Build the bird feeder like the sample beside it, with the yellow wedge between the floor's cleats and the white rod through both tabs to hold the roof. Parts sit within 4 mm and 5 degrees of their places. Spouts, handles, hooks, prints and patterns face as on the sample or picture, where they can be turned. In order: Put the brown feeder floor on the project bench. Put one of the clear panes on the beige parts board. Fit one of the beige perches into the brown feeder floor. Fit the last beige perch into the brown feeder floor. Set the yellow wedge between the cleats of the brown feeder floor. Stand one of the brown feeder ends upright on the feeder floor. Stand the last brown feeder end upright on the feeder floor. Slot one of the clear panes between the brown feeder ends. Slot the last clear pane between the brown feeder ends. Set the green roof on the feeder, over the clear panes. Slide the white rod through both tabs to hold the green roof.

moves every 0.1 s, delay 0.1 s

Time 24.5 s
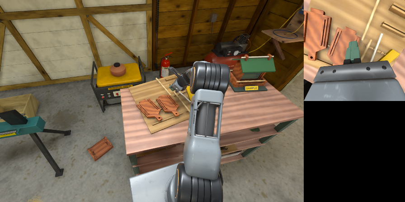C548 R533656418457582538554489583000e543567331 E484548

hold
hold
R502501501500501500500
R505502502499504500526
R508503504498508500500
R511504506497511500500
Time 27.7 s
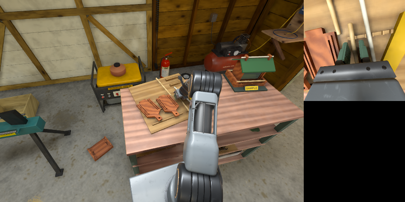C548 R548680423480588543591501541026e546581339 E484548

hold
hold
hold
hold
hold
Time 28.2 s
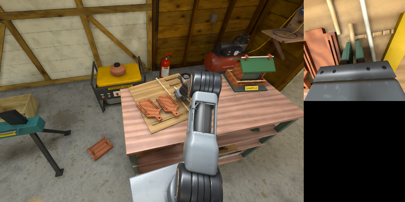C548 R548680423480589542591501541010e546581339 E484548

R503500499
R507500498
R510500497500501500500
R512500497500502500500
R511500497
R511500497
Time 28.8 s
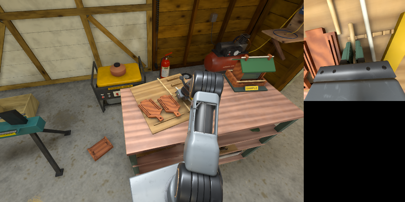C548 R551680422480588542592501540010e548581339 E484548

R511500497500502500500
R510500497
hold
hold
hold
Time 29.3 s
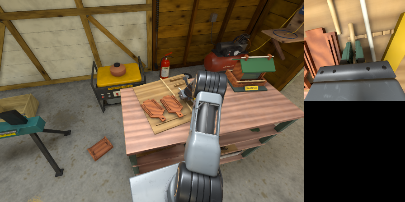C548 R555680421481588543592501538010e550580338 E484548

R503500500
R505500499
R510500498500501499500
R513500497500502499500
R517500496
R518500495500503500500
